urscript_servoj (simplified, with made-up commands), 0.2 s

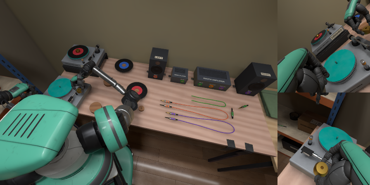R joints 47 35 -31 100 78 -84 -5, 482 -89 134, -26 21 -94, 61 79 1, 21, tips 15 21 124, 15 68 126, 6 45 63, -11 43 56, -22 41 51. L joints 68 67 -59 111 92 -43 -12, 527 152 194, 23 -25 -94, -61 72 -34, 0, tips 21 -44 80, 18 -48 124, 6 -44 75, -10 -40 66, -22 -39 60. Torso joints 276. Base. Camera -183 -217 913, 49 -26 -84, -46 -89 1
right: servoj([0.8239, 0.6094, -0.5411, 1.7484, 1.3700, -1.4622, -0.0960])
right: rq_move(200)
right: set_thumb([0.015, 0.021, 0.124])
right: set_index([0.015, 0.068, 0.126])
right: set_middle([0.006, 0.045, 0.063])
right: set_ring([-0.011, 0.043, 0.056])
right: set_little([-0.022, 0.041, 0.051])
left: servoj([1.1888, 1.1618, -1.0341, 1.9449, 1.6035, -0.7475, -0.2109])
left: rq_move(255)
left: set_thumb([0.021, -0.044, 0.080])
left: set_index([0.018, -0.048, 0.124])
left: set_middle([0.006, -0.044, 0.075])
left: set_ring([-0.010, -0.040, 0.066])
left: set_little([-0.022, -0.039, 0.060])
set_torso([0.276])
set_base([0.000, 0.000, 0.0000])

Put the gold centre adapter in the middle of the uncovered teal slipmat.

right: servoj([0.9968, 0.4200, -0.6337, 1.4693, 1.3262, -1.4650, -0.1885])
right: rq_move(241)
right: set_thumb([0.016, 0.032, 0.122])
right: set_index([0.016, 0.058, 0.123])
right: set_ring([-0.010, 0.043, 0.056])
left: servoj([1.1877, 1.1620, -1.0339, 1.9439, 1.6063, -0.7464, -0.2135])
left: set_index([0.017, -0.048, 0.124])
left: set_middle([0.006, -0.043, 0.075])
set_base([0.000, 0.000, 0.0002])
